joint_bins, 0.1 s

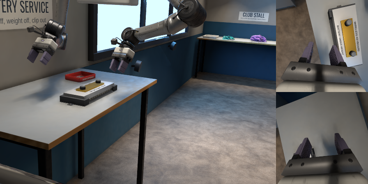R joints -3 10 -26 118 -18 -80 -141, 437 -159 192, 63 -14 -77, -22 -97 0, 70. L joints 54 47 -123 133 -7 -71 -92, 270 165 156, 49 -19 -85, -46 -88 -7, 50. Torso joints 609. Base. Camera 1587 646 442, -93 -26 -27, -29 96 5

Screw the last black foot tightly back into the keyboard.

128 128 128 128 128 128 128 189 126 133 130 128 121 132 135 135 128 128 128 128
